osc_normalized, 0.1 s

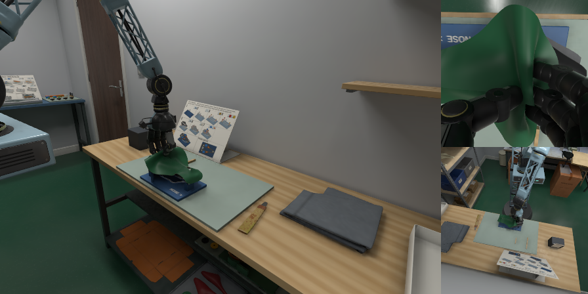R 587 -59 139, -2 -7 -100, 16 98 -8, 0, tips 0 -1 169, 30 27 178, 0 21 176, -30 26 178. Base. Camera -36 -726 514, 79 50 -36, 55 -84 4

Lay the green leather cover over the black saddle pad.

[0.001, 0.017, 0.000, -0.006, 0.003, 0.007, 1.00, 0.000, -0.114, 0.040, 0.000, -0.013, -0.001, 0.000, 0.058, 0.029, 0.000, -0.009, 0.000, 0.000, 0.000, 0.000]
